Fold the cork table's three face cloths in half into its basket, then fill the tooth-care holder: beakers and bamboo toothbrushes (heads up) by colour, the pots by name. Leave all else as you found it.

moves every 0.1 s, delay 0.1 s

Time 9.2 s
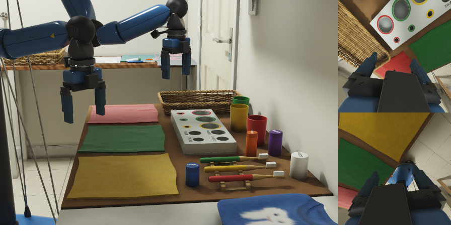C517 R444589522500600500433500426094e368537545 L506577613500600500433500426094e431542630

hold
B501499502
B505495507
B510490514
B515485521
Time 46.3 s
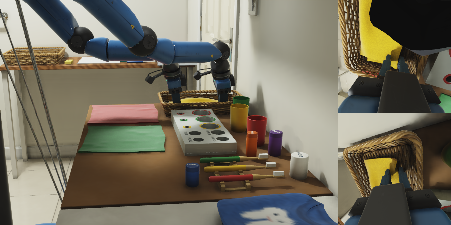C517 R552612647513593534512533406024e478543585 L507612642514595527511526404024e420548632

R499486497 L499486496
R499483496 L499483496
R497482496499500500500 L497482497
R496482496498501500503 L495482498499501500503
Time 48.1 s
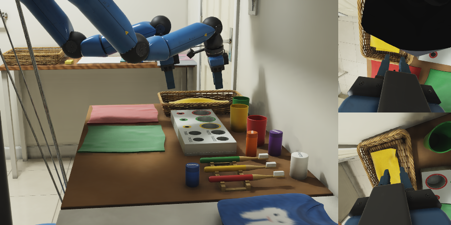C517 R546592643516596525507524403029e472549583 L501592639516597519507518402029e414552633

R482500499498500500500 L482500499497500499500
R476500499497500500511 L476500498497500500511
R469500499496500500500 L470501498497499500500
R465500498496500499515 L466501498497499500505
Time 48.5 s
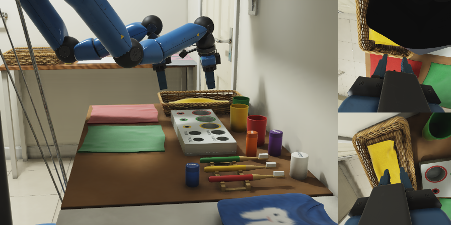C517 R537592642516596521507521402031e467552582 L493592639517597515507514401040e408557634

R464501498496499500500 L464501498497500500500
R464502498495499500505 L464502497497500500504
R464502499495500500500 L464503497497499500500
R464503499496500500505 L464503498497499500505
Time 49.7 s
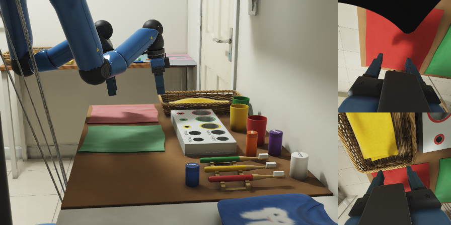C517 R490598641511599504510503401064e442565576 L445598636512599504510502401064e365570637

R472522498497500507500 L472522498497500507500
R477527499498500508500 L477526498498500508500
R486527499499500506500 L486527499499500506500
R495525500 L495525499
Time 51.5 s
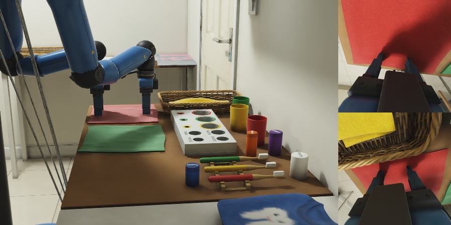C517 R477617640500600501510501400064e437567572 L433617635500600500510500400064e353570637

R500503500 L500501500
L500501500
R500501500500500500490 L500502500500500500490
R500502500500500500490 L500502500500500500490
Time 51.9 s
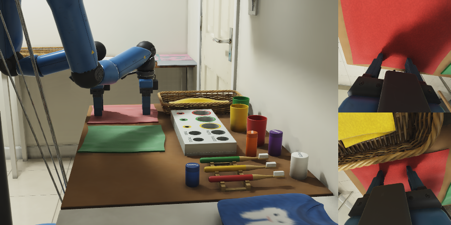C517 R477617640500600501510501400064e437567572 L433617635501600500510500400064e353570637

R500502500500500500490 L500501500500500500490
hold
L500502500499500500490
L500502500499500500503
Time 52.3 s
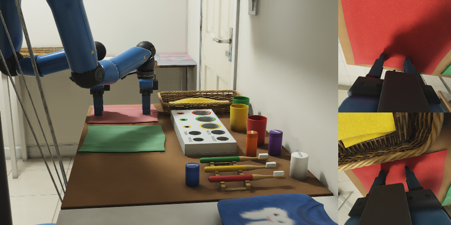C517 R477617640500600501510500400055e437567572 L433617635501600500510500400050e353570637

R500502500500500500492
hold
R500502500500500500491
hold
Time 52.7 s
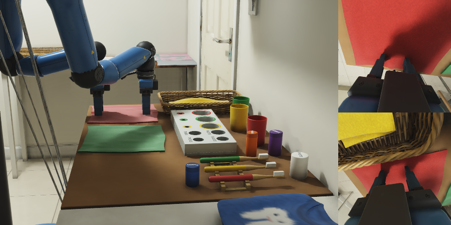C517 R477617640500600500510500400054e437567572 L433617635501600499510499400057e353570637

L500502501500500500490
L500502501500500500490
R500503500 L500502501500500501490
L500502500500500501490
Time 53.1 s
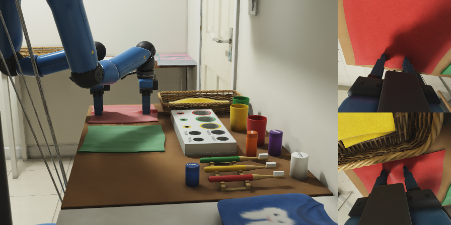C517 R477617640500600501509500400047e437567572 L433617635501600499510499400048e353570637

R500502500500500501490 L500502500500500500490
R500502500500500501490 L500502500500500500490
R500502500500500500490
hold
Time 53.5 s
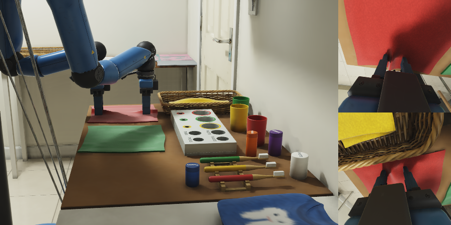C517 R477617640500600500509500400042e437566572 L433617635500600500510500400039e354570637

R499503500500500500503
R500500500 L500500500
L500500500500500500503
L500501500500500500503
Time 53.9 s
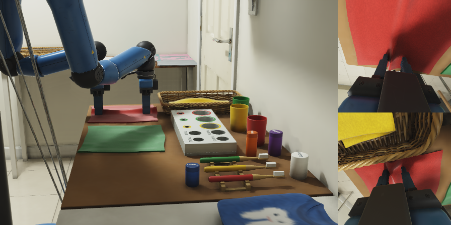C517 R477617640500600500509500400037e437567572 L433617635500600500510500400041e354570637

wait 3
R500502500
L500502500
hold
R500502500500500500490 L500502500500500500490
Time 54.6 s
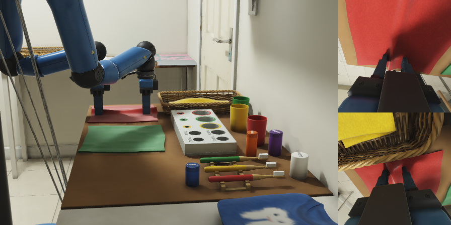C517 R477617640500600501509501400040e437567572 L433617635500600500510500401041e354570637

R500502500500500500490 L500502500500500500490
R500502500500500500490
hold
hold
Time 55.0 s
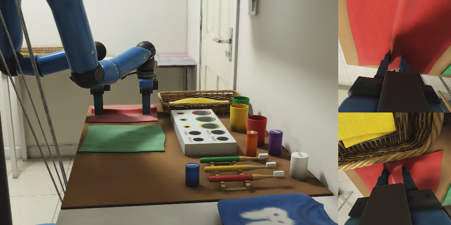C517 R477617640500600501509501400040e437567572 L433617635500600500510500401032e354570637

hold
R500502500500500500490 L500502500500500500490
R500502500500500500490 L500502500500500500490
R500502500500500500503 L500502500500500500490
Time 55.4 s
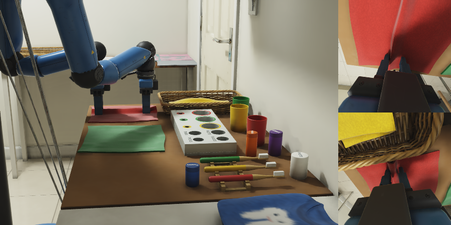C517 R477617640500600501509501400022e437567572 L433617635500600500510500401032e354570637

R500500500 L500500500
hold
hold
hold
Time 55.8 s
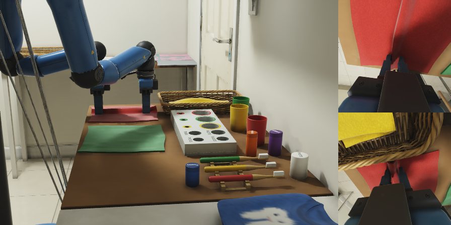C517 R477617640500600501509501400025e437567572 L433617635500600500510500400022e353570637

hold
R500501500500500500490 L500501500500500500490
R500501500500500500490 L500501500500500500490
R500501500500500500490 L500501500500500500490
R500501500500500500492 L500502500
R501502500500500500492 L500502500500500500491
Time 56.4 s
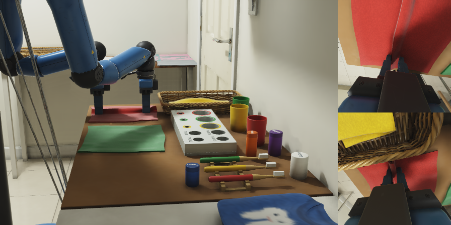C517 R477617640500600501509501400016e437567572 L433617635500600500510500400018e353570637

R501502500500500500493 L500502500500500500493
R500501500500500500494 L500502500500500500493
R500501500500500500494 L500501500500500500493
R501502500500500500494
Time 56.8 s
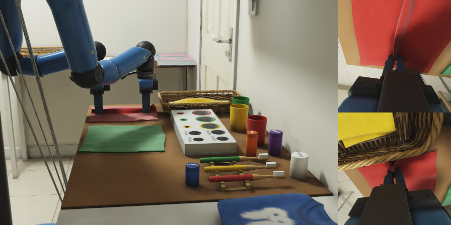C517 R477617640500600501509501400011e437567572 L433617635501600500510500400012e353570637

L500503501500500500495
R501501501 L500503501
L500502502
hold
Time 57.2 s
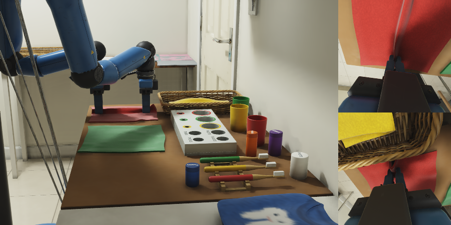C517 R477617640500600501509501400011e437567572 L433617635501600500510499400007e353570637

hold
L500502501
R501502500
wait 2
R501500501 L500501502
R500495501e500493500 L500495502e501493500
R500486501e500484500 L500487502e501484500
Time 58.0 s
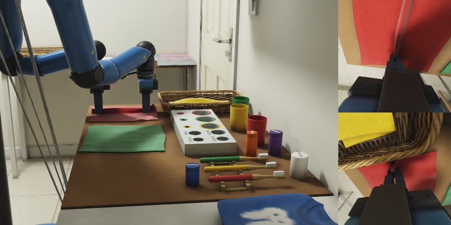C517 R477616640500600501509501400010e437566572 L433615635501600499510499400005e353569637

R501478501e500479500 L500480501e501479500
R500473500e501479501 L499474500e501479500
R500475499e500480501 L500474499e502480500
R500480500e500480500 L500479499e501480500
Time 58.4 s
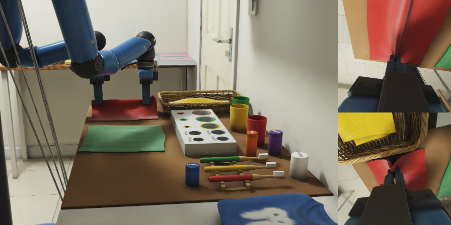C517 R478607641500600501509501400010e437559572 L433606635501600500510500400005e354562637

R500482500e500480500 L500482500e500480500
R500481500e500480500 L500482500e500480500
R500481500e500480500 L500481500e501480500
R500485500e500480500 L499484500e500480500
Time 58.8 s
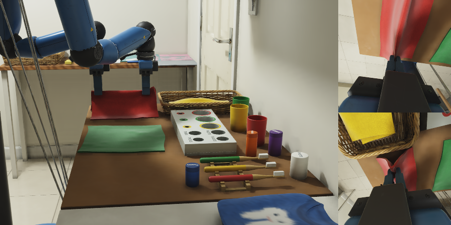C517 R478598640500600501509501400010e437550572 L433598635501600500510500400005e354553637

R500492500e500485500 L499491500e500485500
hold
hold
hold
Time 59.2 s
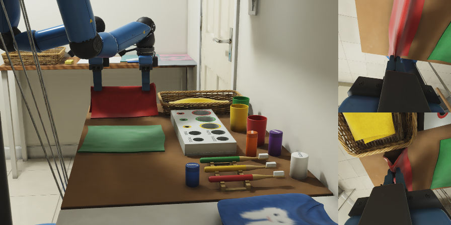C517 R477596640500600501509501400010e437544572 L433595635501600500510500400005e353547637

hold
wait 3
L500500500
hold
R500497500 L500498500
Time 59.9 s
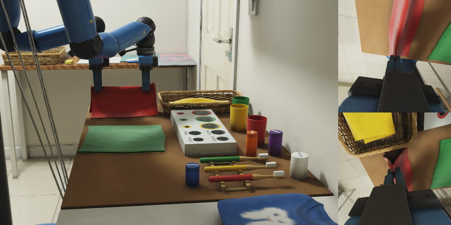C517 R478596640500600501509501400010e437544572 L433595635501600500510500400005e353547637

R500492500500499499500 L500495500500499500500
R501486500500498497500 L500489500501499498500
R501481499501499495500 L501482501501499496500
R503476500502501493500 L502476502501500495500
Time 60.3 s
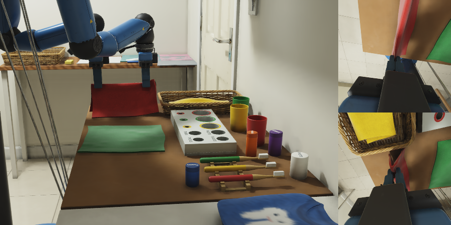C517 R478591641503600501511501401010e436544571 L433591635503600501511500401005e353547637

R505472501502501492500 L504472503502501493500
R510472504503501492500 L510472505503501492500
R517475508504500492500 L517475507503500493500
R523480511504500493500 L523480510503499494500
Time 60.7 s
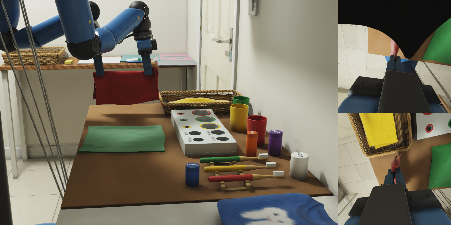C517 R481579642515599506510504401010e435544571 L436580637514599504510502401005e352547637

R528485513504500495500 L527485512502499494500
R529490514504499496500 L529489512502499496500
R529492514504499497500 L529492512502499498500
R529492513504500498500 L529493512502500499500
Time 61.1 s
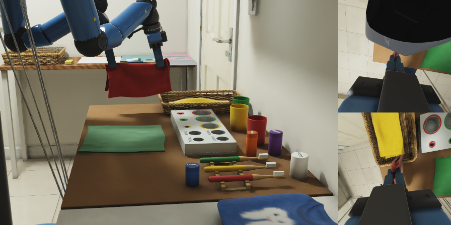C517 R493573648522597512512509401010e440542576 L448574642520598507512504401005e361548637

R529493512504500499500 L529493513502500499500
R529494512504500499500 L528494513502500500500
R529495513504500499500 L529495513502500500500
R529495513503500499500 L529495513502500500500
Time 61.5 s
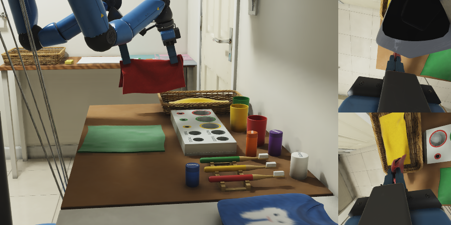C517 R506571653523596517512515402010e446539581 L461571648521597509512507401005e374546638

R529495512503500500500 L529495512502500500500
R529495512503500500500 L529495512502500500500
R529496512503501500500 L529496512502500500500
R529496511503501500500 L529496512
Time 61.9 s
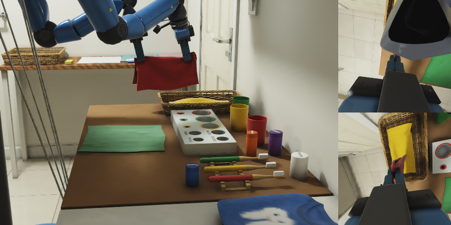C517 R519569659523595521512519403010e454534587 L474569653520597512511509401005e388543639

R530496511503500500500 L529496511502499500500
R529496511503499500500 L529496511
R529496511503500500500 L529496511501500501500
R529496511503500501500 L529496511501500501500
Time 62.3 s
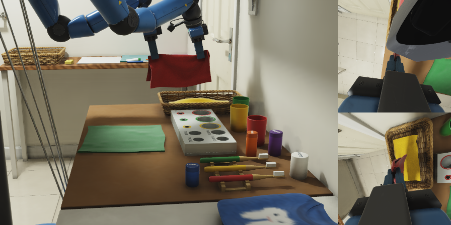C517 R532568664522594525512523403010e463527592 L487568659519597514512511401005e400538641

R530496510502500501500 L529496510502500501500
R527496509502500501500 L527497509501500502500
R524497508502500501500 L523497508501500502500
R518498506 L518498506501500501500
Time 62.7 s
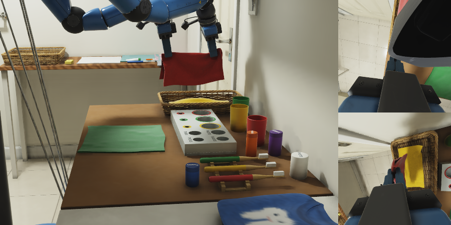C517 R545566668520594528511526404010e473517597 L500567663516598515512513402005e412531644

R512498504501499500500 L513498504
R507498502 L506498503
L502499501500500500500
hold
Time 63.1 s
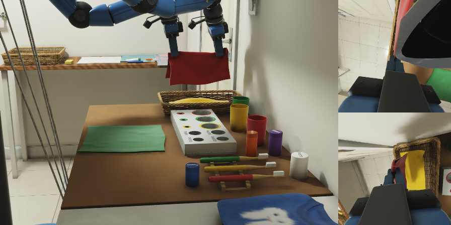C517 R550566670520594529512527405010e478511599 L505566665516598515512514402005e418526645

hold
R500499500500500501500
hold
hold
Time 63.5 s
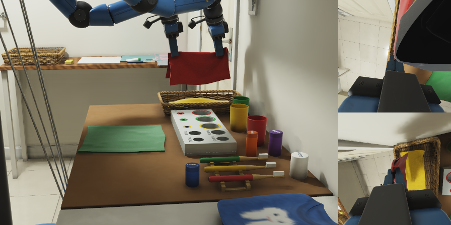C517 R550566670519594529512528405010e479510599 L505566665515598515512514402005e419526645

hold
R499500500
hold
hold
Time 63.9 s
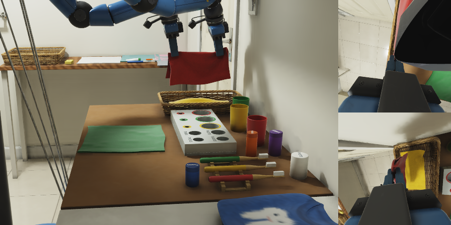C517 R549566670519594529512528405010e479510599 L505566665515598515512514402005e419526645

hold
hold
hold
hold
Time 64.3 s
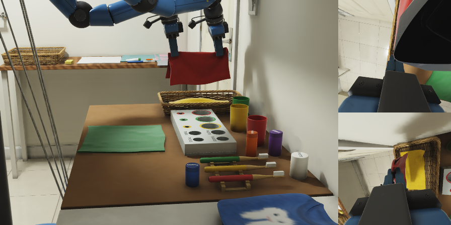C517 R549566670519594529512528405010e479510599 L505566665515598515512514402005e418526645

hold
R500501500
R500506500e500507500 L500505500e500507500
R500514500e500516500 L500514500e500515500
R500521500e499521500 L499522500e500521499
R500524500e500521500 L500525500e499521499
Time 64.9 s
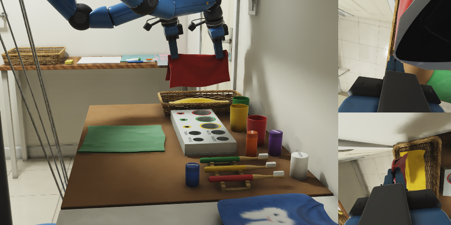C517 R549569670519594529512528405010e479513599 L505569665515598515512514402005e419529645

R500524500e500520500 L500524500e499521499
R500521500e500520500 L499520500e500520500
R500516500e500520500 L499516500e501520500
R500508500e500517500 L500509500e501515500
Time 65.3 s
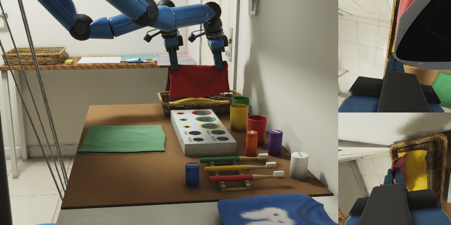C517 R549580670519594529512528405010e479522599 L505580665515598515512514402005e418538645

hold
hold
R499500499
L499500499
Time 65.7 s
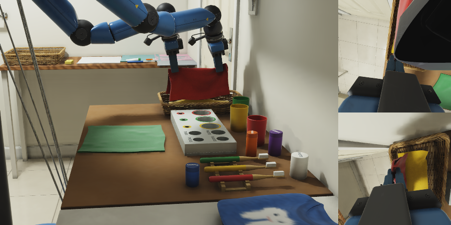C517 R550582670519594529512528405010e479526599 L505582665515598515511514402005e419542645

hold
hold
hold
hold
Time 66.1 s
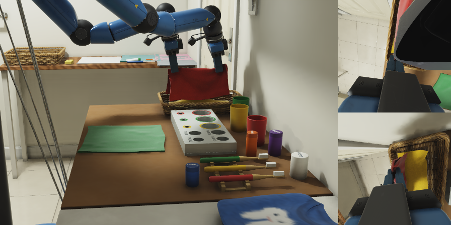C517 R549582670519594529512528405010e479526599 L505582665515598515512514402005e419542645

hold
hold
R500501502500501499500 L499501501501499500500
R500503503501501499500 L499502502
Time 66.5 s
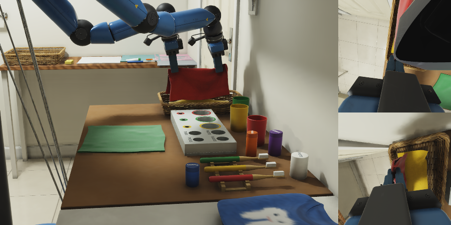C517 R549582670519594529511528405010e479526599 L505582665515598515512514402005e419542645

R499506504502501499500 L498505504502500500500
R499509504502501499500 L498507505
R499510502502500500500 L499510502501500500500
R500511498503500500500 L500512498502500500500
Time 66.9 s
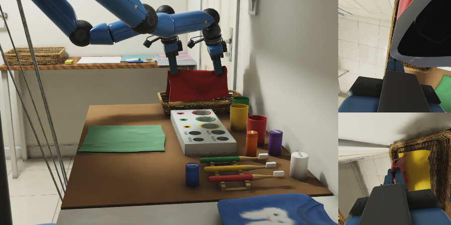C517 R549585672521593531511529405010e478527599 L504585666515597517512516402005e418543645

R501512494503500501500 L500512494
R501510491 L501509490502500500500
R501508489501499501500 L501508489502500500500
R501508488501499501500 L501508489502500500500
